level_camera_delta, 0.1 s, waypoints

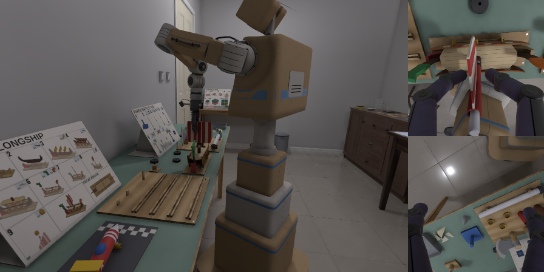R 275 109 1476, 0 100 0, -63 0 -78, 126, tips 0 -74 146, 0 74 147. L -39 243 1088, -1 100 -3, 20 3 98, 24, tips 0 20 146, 0 -20 146. Base. Camera 423, 0 25 97, 100 -2 0

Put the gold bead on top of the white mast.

R500500499500500500500i500500500 L500455500500499501499t500500500i500500500 B501499500
